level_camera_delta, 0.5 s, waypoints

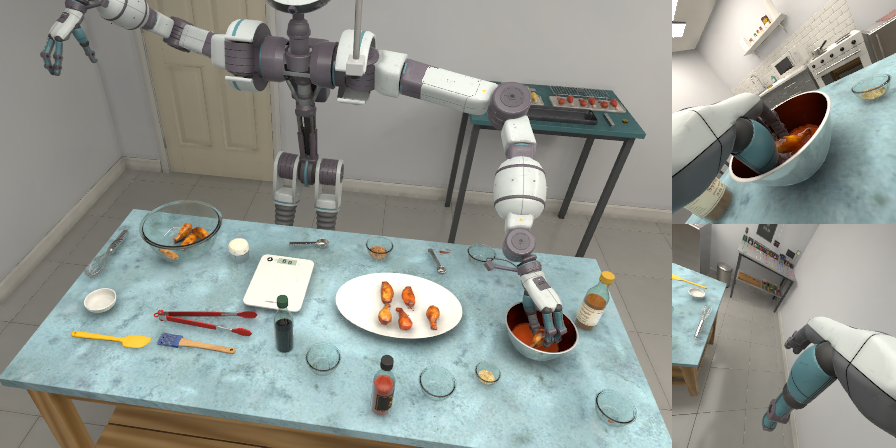R -861 611 1648, 0 100 -1, -54 -1 -84, 119, tips 21 -14 152, 30 130 154, 6 130 155. L 579 1026 866, 14 91 -39, -30 42 86, 17, tips 22 -39 153, 30 -82 154, 5 -71 155. Base. Camera 1060, 2 61 79, 100 -3 0

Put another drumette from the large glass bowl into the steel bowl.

R500500500t500500500i500500500m500500500 L500500500500500500527t500515500i500491500m501479500 B500500500
